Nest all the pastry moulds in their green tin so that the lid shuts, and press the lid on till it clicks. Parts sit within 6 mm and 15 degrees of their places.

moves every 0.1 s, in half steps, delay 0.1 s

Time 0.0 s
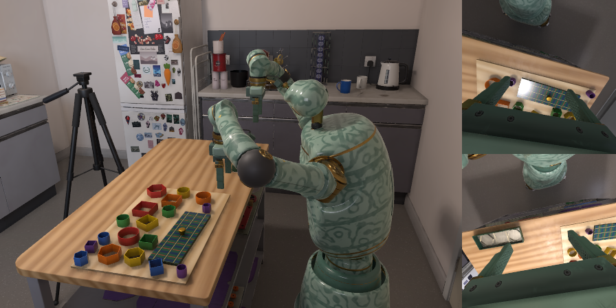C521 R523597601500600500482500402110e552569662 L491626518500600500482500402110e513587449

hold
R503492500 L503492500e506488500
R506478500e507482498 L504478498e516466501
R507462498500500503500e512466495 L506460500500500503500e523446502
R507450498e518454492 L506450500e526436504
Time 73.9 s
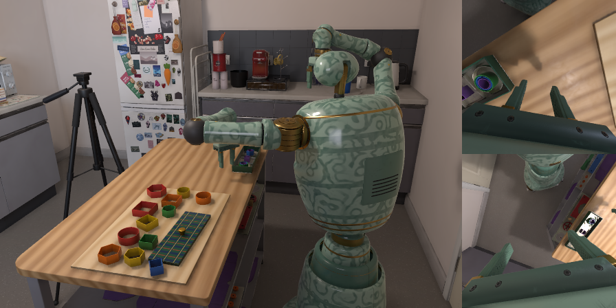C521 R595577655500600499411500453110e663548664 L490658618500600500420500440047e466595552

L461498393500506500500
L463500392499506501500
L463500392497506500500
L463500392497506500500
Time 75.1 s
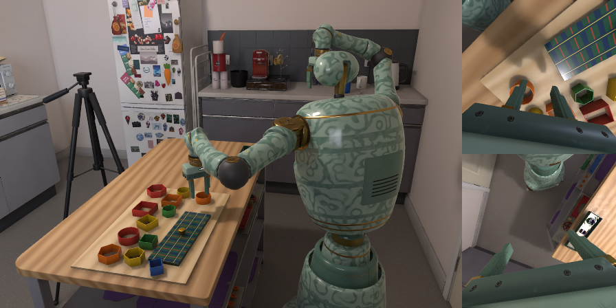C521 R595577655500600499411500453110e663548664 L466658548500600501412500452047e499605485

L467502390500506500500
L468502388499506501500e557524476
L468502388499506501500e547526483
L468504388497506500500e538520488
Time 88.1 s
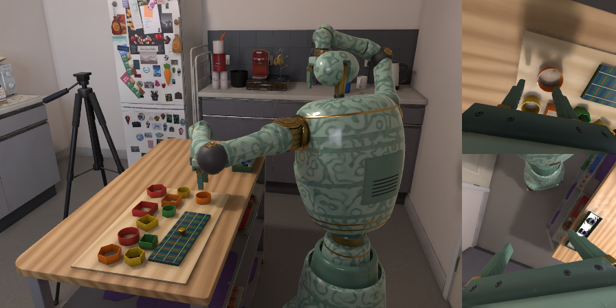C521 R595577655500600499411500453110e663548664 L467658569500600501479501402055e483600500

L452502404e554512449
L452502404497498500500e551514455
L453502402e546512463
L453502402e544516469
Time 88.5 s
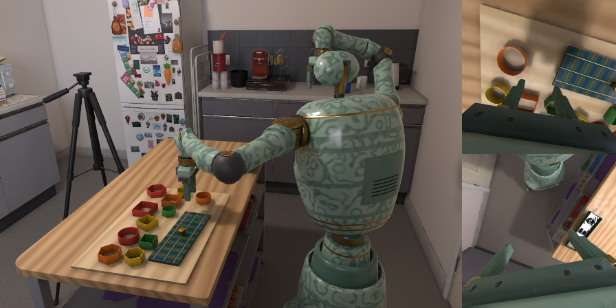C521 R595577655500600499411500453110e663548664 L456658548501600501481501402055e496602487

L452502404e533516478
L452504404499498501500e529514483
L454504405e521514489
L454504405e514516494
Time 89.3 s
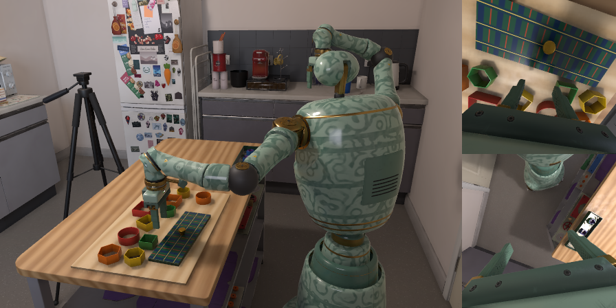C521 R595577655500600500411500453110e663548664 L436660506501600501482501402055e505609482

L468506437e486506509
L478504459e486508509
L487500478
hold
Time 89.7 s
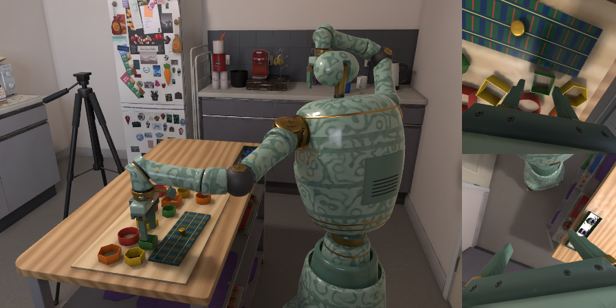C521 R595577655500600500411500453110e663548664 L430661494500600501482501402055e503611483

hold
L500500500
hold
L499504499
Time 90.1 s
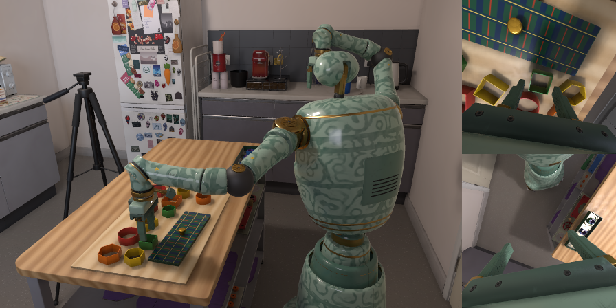C521 R595577655500600500411500453110e663548664 L430661493500600500482500402055e502611484

L497514497500502500500
L497524497
L499532499
L499528499
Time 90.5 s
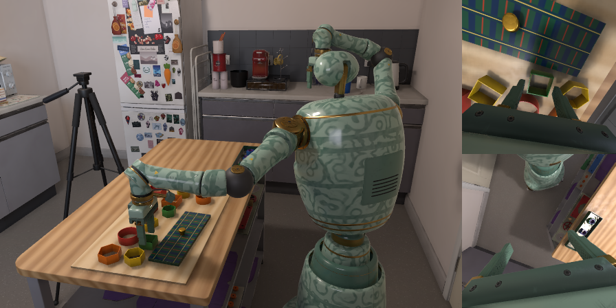C521 R595577655500600500411500453110e663548664 L429665493500600500482500402055e502612484

L501514499
L501502499500500500485
L500500500
hold
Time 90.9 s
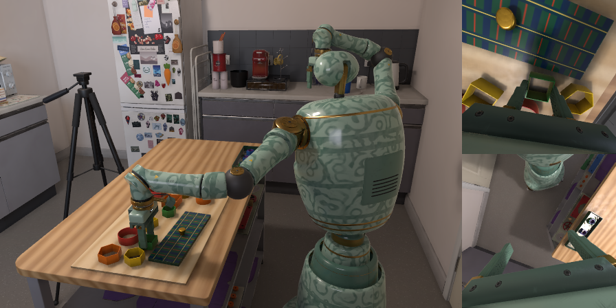C521 R595577655500600500411500453110e663548664 L429668493500600500482500402044e502613485

hold
L500500500500500500495
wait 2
L501466499e501492496
Re499498499 L503436503e504478493
L514448523e508476491
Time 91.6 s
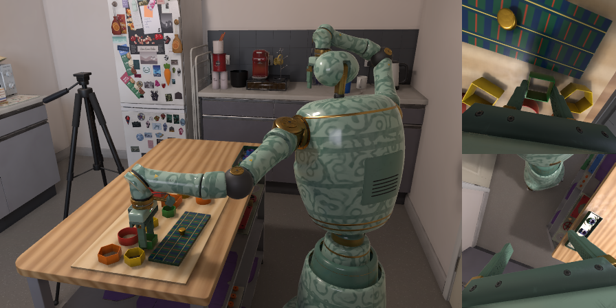C521 R595577655500600500411500453110e663548664 L429665493500600500482500402044e502613484

L525474550e512482489
L537488573e516486488
L545490588500502500500e511488491
L549492595e509486492
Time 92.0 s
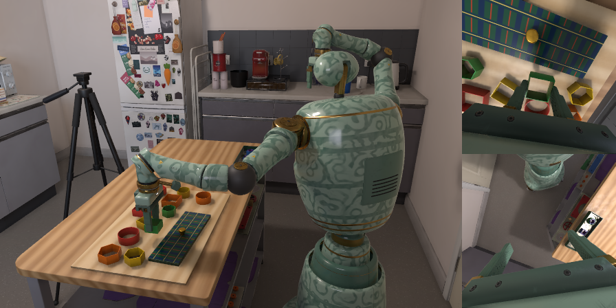C521 R595577655500600500411500454110e663548663 L434658503500600499481499402044e504608482

L549494598e497488500
L548496599
L548496596
L548496596e478486513
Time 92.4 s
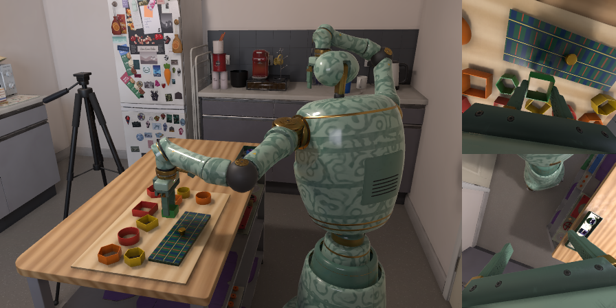C521 R595577655500600500411500453110e663548663 L444656524499600499481499402044e504605482

L549498598e470490519
L549498598e463486523
L549496598e458486529
L548498596e451488540
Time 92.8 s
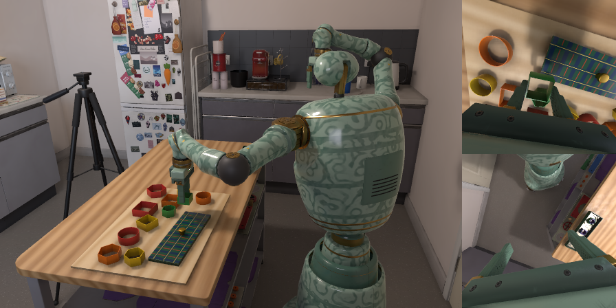C521 R595577655500600500411500453110e663547663 L455656545499600499481499402044e498602485

L547498598e446488548
L548498599501502499500e442492558
L549498595
L549498595
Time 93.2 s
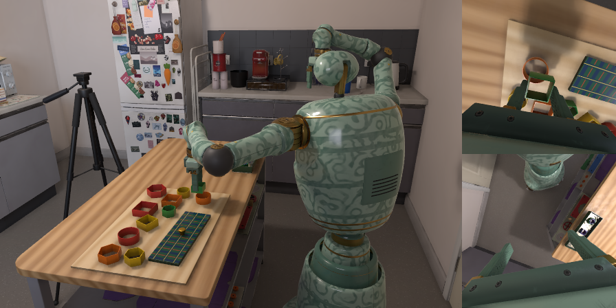C521 R595577655500600500411500453110e663548663 L465656566499600499480499402044e486599496

L548498596
L548500596
L546500595
L546500595
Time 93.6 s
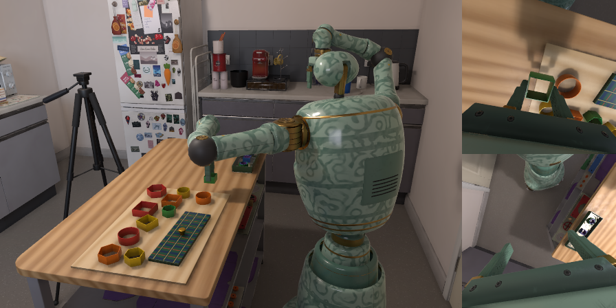C521 R595577655500600500411500453110e663548663 L476656587500600499480499402044e474598514

L545498597e468492605
L545498597e478492612
L545498597501502501500e486496611
L546502595e495498608
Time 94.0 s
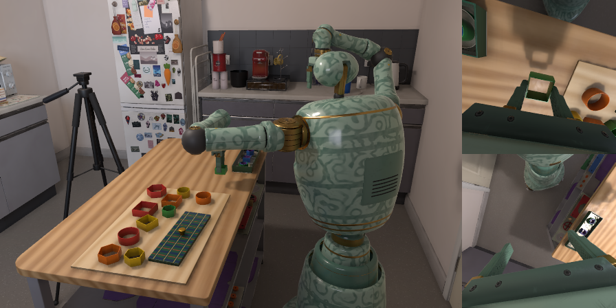C521 R595577655500600500411500453110e663548663 L486656608500600499480499402044e467598538

L546502595
L545502597
L545502597
L545502597
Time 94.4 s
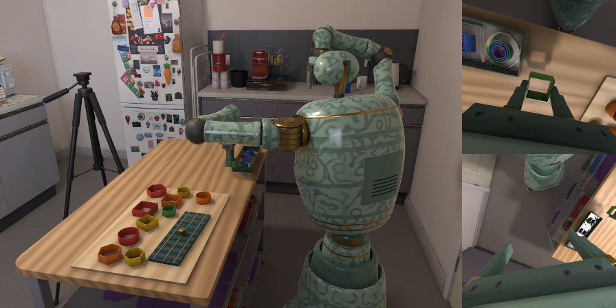C521 R595577655500600500411500453110e663548663 L496657629500600499479499402044e467597563

L545502597
L544502595
L542504594
L539504586503502500500
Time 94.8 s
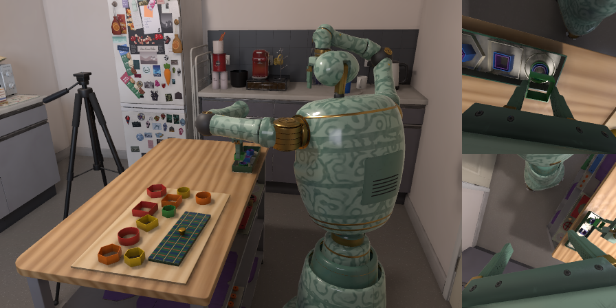C521 R595577655500600500411500453110e663548663 L507658650500600499479499402044e475597585

L533504575
L523502553
L513502530
L504502514
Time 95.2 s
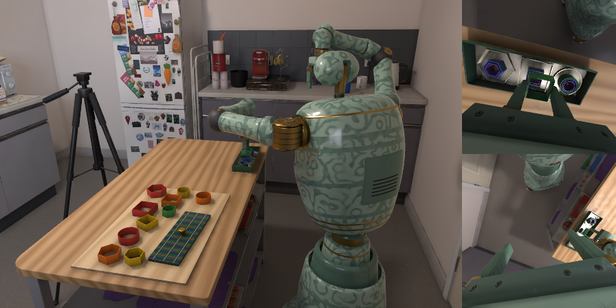C521 R595577656500600500411500453110e663548663 L515659666500600499478499402044e485598600

hold
hold
hold
L500508500500502500500
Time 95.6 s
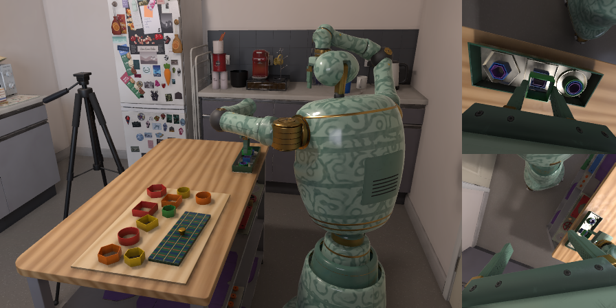C521 R595577655500600500411500453110e663548664 L515659668500600500478500402044e486599601

L501518501500504500500
L501526501
L500528500
L500534497
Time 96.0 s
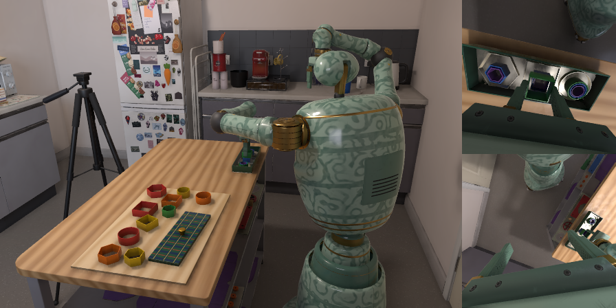C521 R595577656500600500411500453110e663548664 L516664668500600500477500403044e487601601

L499536499501500501500
L500528500
L500514500
hold
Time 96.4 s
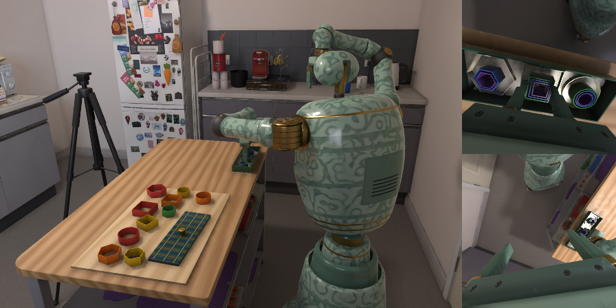C521 R595577655500600500411500453110e663548664 L515670668500600500477500403044e487605601

hold
hold
L501506499499500501510
L501506499499500501506
L500504500500500500500
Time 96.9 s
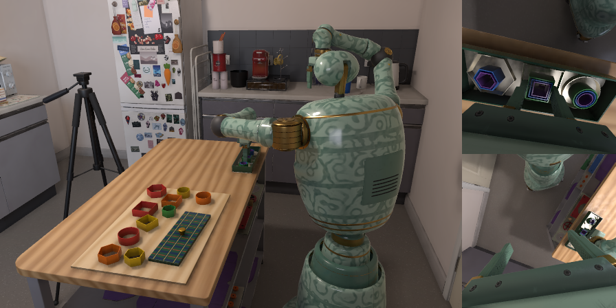C521 R595577655500600500411500453110e663548664 L515670668500600500477500403053e487605601

hold
L500488497
L501462499
L494448489500506500500
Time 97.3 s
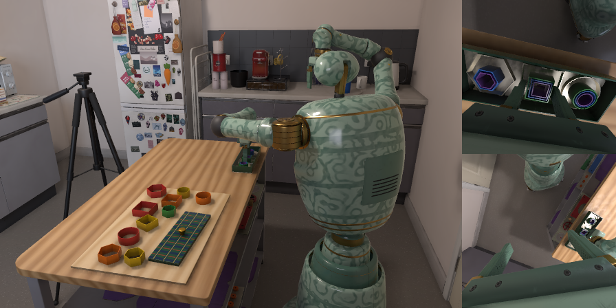C521 R595577655500600500411500454110e663548664 L516669668500600500477500403050e487605601

L482458466500518500500
L465474440500526500505
L453484420499528499500
L447488410497530500500
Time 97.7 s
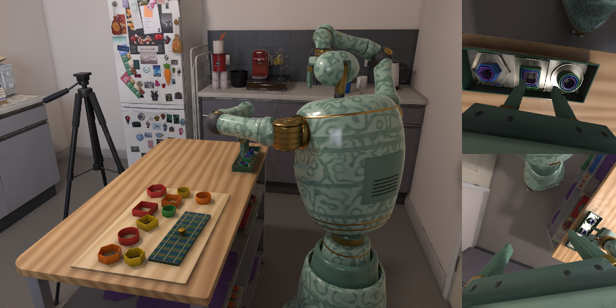C521 R595577655500600499411500453110e664548664 L511661661500600501466500406052e481600594

L445490405497530500500
L445494405499528499500
L445496405499528499500
L445498405499530501500
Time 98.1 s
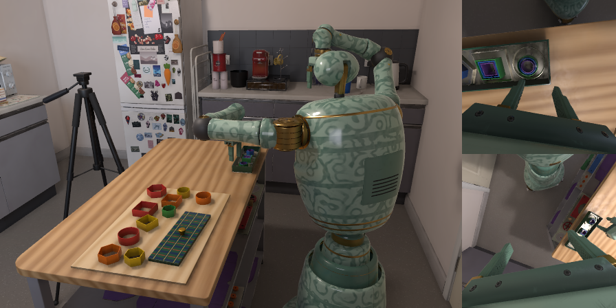C521 R595577655500600499411500453110e664548664 L499659642500600501446500416055e470600574

L445498405499530501500
L444498404497528500500
L444498404497528500500
L445498405497530500500
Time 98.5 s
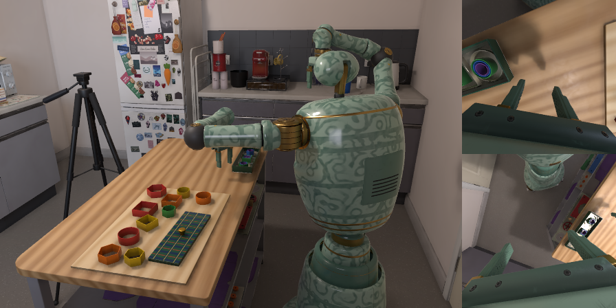C521 R595577655500600499411500453110e664548664 L487658622500600501429500430055e466601551

L445498405497530500500
L445500405499528499500
L444500407500528500500
L444500407499528501500
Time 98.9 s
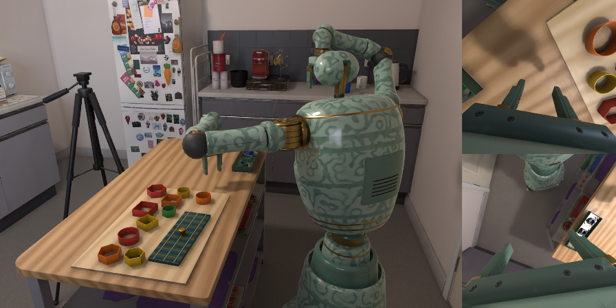C521 R595577655500600499411500453110e664548664 L475658601500600500415500447055e469600528

L445500405499528501500
L445502405497528500500
L444502407497530500500
L445502408500530500500
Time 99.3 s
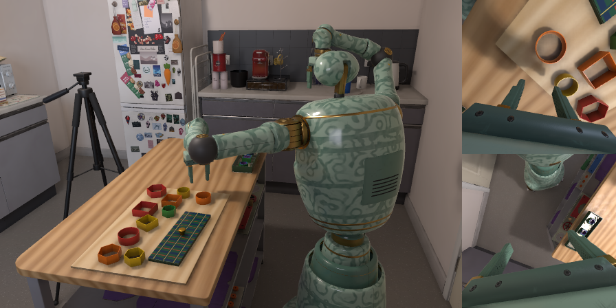C521 R595577655500600499411500453110e664548664 L462658581500600500406500467055e477597509

L445502408500528500500e540498447
L445504408499528501500e538504451
L445506408499530501500e533504463
L448504414499530501500e529504467
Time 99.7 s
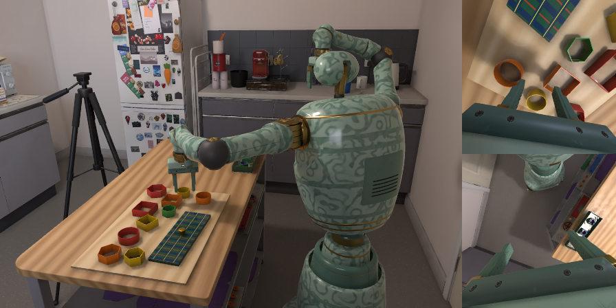C521 R595577655500600499411500454110e664548664 L450659561500600500401500488055e486596497

L455504422499528501500e523508477
L464506438499524501500
L477506460499518501500
L488502481500510500500
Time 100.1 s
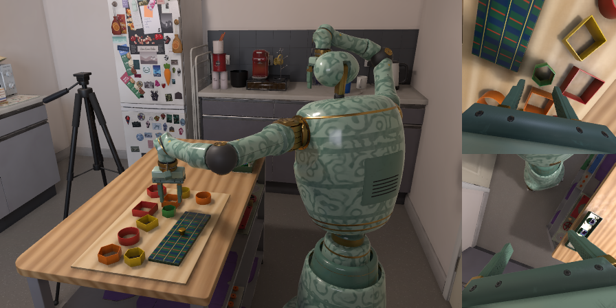C521 R595578655500600500411500453110e663548664 L440661544500600500400500509055e491597492

L497500492500504500500
hold
hold
hold
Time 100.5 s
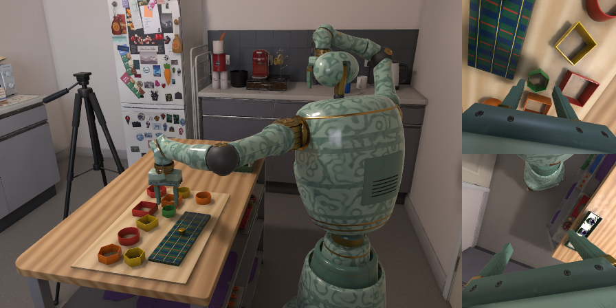C521 R595577655500600500411500453110e663548663 L438661541500600500401500514055e491597491

hold
hold
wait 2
L504512501500498500500
L507524501
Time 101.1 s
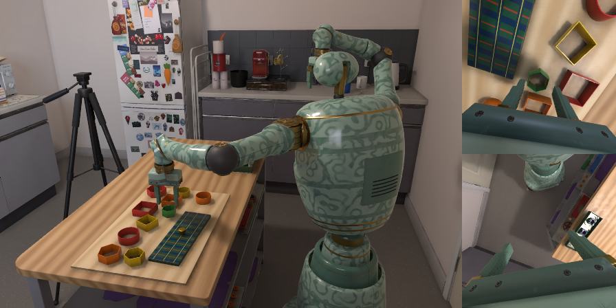C521 R595577655500600500411500453110e663548663 L438661541500600500401500514055e491597491

L506532500500498500500
L501532499
L500520500
L500506500500500500484
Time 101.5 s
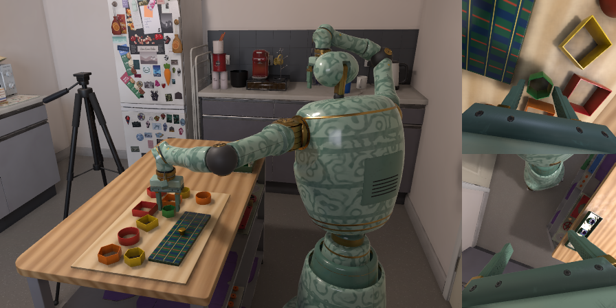C521 R595577655500600500411500453110e663548663 L439668541500600500401500513055e491598492

L501500499
L501502499
hold
hold
L500500500500500500494
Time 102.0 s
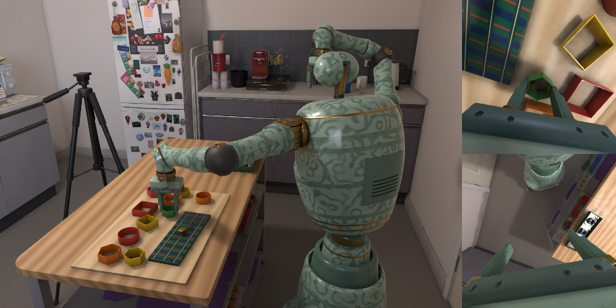C521 R595577655500600500411500453110e663548663 L439668541500600500401500513044e491598492

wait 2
L501466499e505500494
L503436503501498501500e507496493
L514446520500492500500
L527474545500486500500
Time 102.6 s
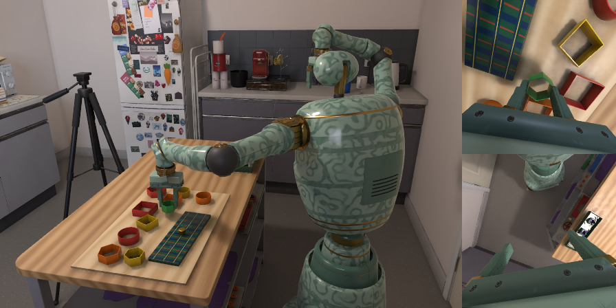C521 R595577655500600500411500453110e663548664 L439661541500600500401500512044e492597491

L538486572500484500500
L546490587500484500500
L549492592500484500500e464502540
L551494593501484499500e460510548
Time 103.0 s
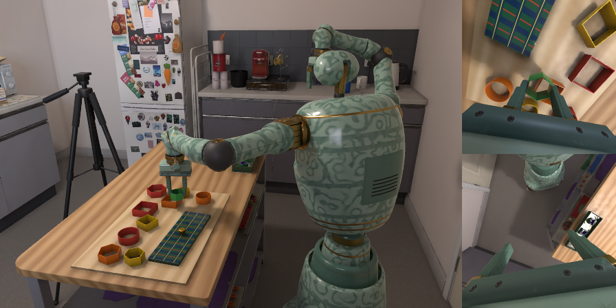C521 R595577655500600500411500454110e664548664 L447657556499600500400499501044e488595495

L551494593501484499500
L550494591501484499500
L550496591501484499500
L551496593500484500500
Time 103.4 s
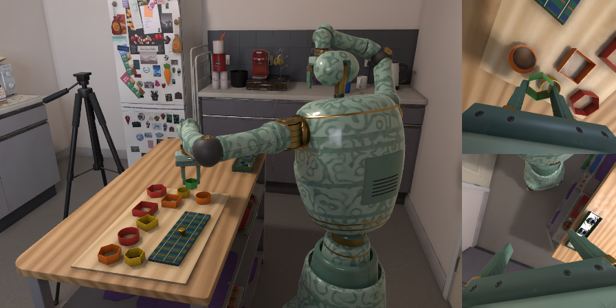C521 R595577655500600500411500453110e663548663 L458656576499600500401499488044e479596506

L551498593500484500500
L551498593501484499500
L552498592501484499500
L551498593501484501500
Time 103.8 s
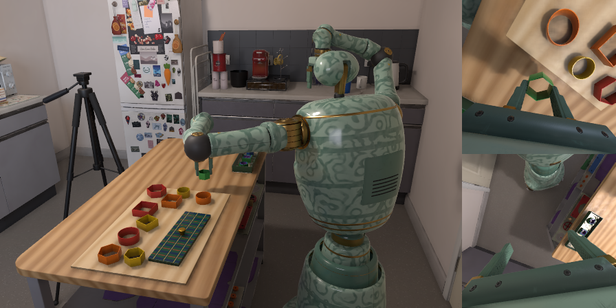C521 R595577655500600500411500453110e663548663 L469656597500600499403500476044e470599524

L549498592501484501500
L549498592503484500500e490502595
L551498593503484500500
L551498593500484500500
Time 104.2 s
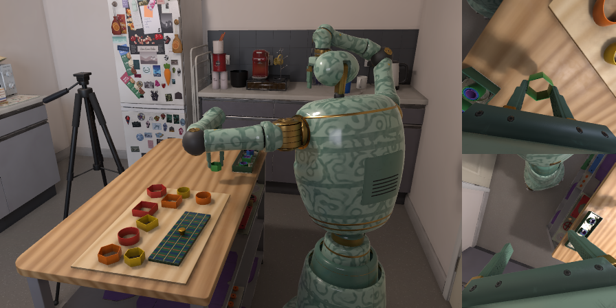C521 R595577655500600500411500453110e663548663 L480656617500600499407500464044e466601546

L549500592500484500500
L549500592503484500500
L551500593503484500500
L551502593503484500500
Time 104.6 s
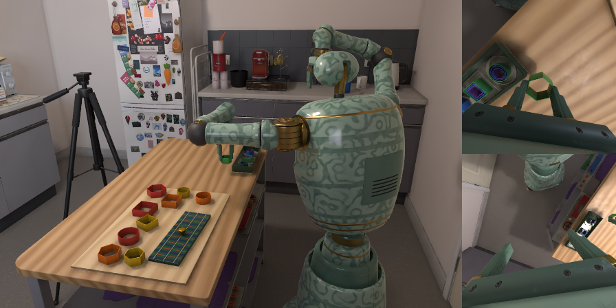C521 R595577655500600500411500453110e663548663 L492656638500600499412499453044e469601569

L549502592503484500500
L549500592503484500500
L548502594501484501500
L548504594501484501500
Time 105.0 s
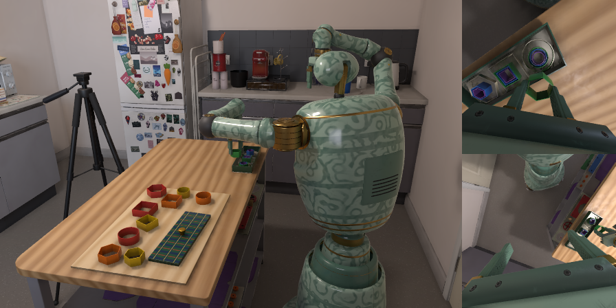C521 R595577655500600500411500453110e663548663 L503657658500600499418500443044e478601590

L549504595503484500500
L548502594503484500500
L543504584504484501500
L535506572504486501500
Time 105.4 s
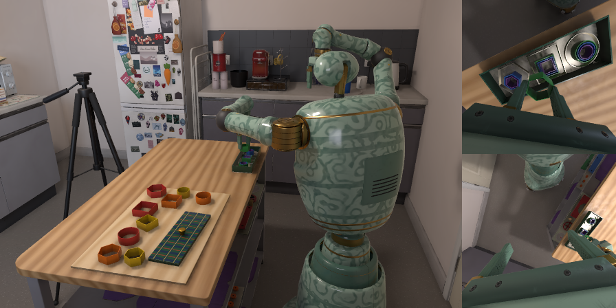C521 R595577655500600500411500453110e663548663 L514658679500600498426499433044e495601609

L524506551503488500500
L514504529501492501500
L505500512
hold
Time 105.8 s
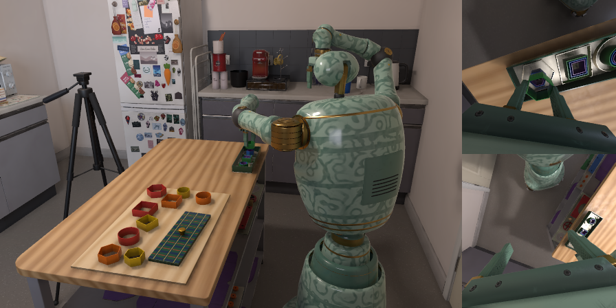C521 R595577656500600500411500453110e663548663 L521659690500600499432499427044e509602619

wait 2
L499500499
hold
L499500499
hold
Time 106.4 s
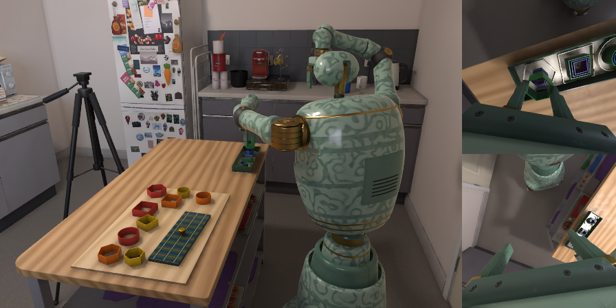C521 R595577655500600500411500453110e663548663 L520659691500600500432500426044e510602619

L500500497
hold
hold
L501510499
L503522497
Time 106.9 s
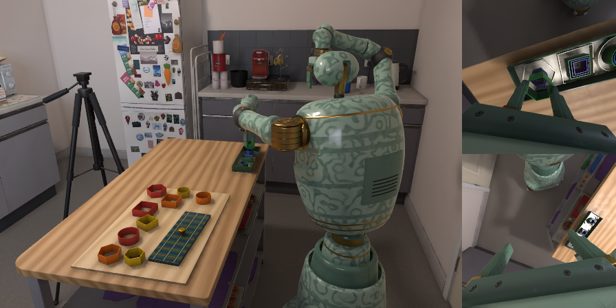C521 R595577655500600500411500453110e663548663 L520659691500600500432500426044e509602619

L503528497
L501530499
L500534500
L500534500
